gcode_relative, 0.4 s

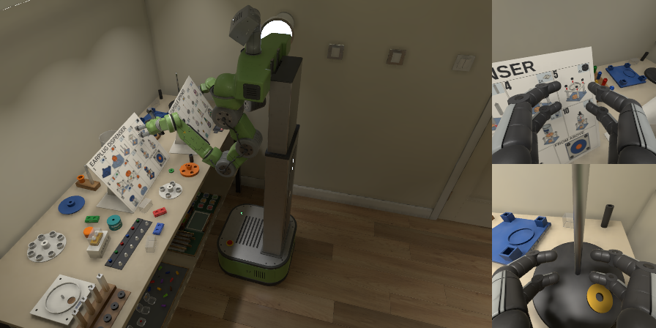R 664 -448 50, 86 18 -47, 20 -98 0, 44, tips 18 -30 130, 18 30 130, -18 30 130, -18 -30 130. L 551 134 228, 84 -29 -45, -32 -95 0, 40, tips 18 28 147, 18 -28 147, -18 -28 147, -18 28 147. Base. Camera -342 1309 1150, 23 -73 -64, -96 -29 -1

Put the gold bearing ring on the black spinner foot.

T1 G91 G1 X-18.1 Y-19.9 Z18.8 A0.0 B0.0 C0.0 S43.7
